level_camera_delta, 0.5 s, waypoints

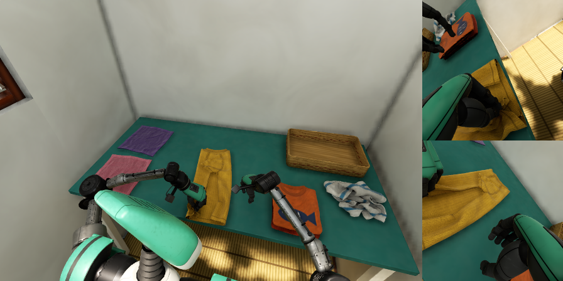R 125 737 546, 0 100 -2, -23 2 97, 40, tips 15 20 124, 21 74 125, 4 74 125, -13 75 122, -27 77 110. L -95 806 540, -11 99 2, -99 -11 12, 0, tips 14 -44 124, 22 -50 126, 3 -51 126, -13 -47 122, -28 -49 110. Base. Camera 1651, -2 62 78, 100 4 0

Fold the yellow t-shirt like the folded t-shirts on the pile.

R500500500500500500499t500500500i500500500m500499500r500500500l500500500 L481478493498500487500t507461476i495526486m502514493r500500500l500500500 B500500500
